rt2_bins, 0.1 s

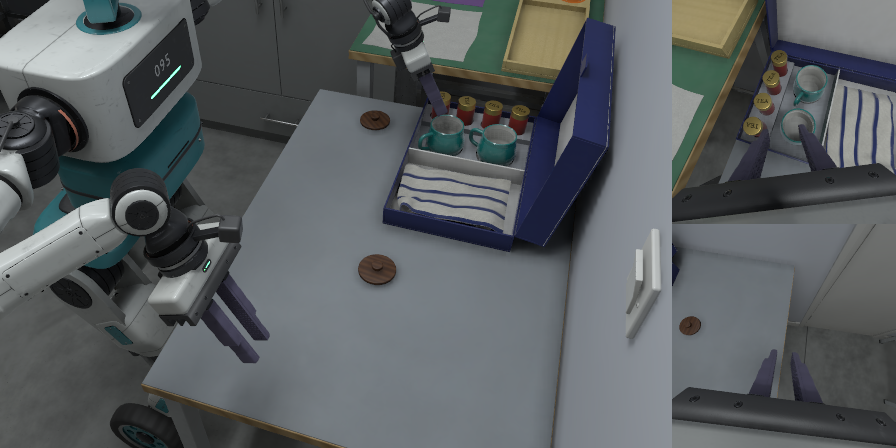R 452 -360 219, 42 1 -91, 0 -100 -1, 26. L 548 401 119, 40 17 -90, 43 -90 2, 54. Base. Camera 717 -773 945, -23 65 -72, 95 32 -1

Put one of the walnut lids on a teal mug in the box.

0 128 128 128 128 128 128 204 106 131 128 126 134 134 148 128 128 128
